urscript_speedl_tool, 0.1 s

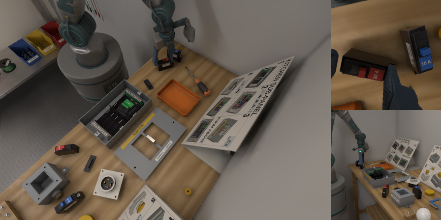R 18 652 622, 11 99 4, 92 -11 36, 67. Base. Camera 713, 0 89 45, 100 1 0

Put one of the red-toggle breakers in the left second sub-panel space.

speedl(in_tool([0.000, 0.000, 0.000, 0.00, 0.00, 0.00]), a=5)
rq_move(130)
set_base([0.000, 0.000, 0.00])
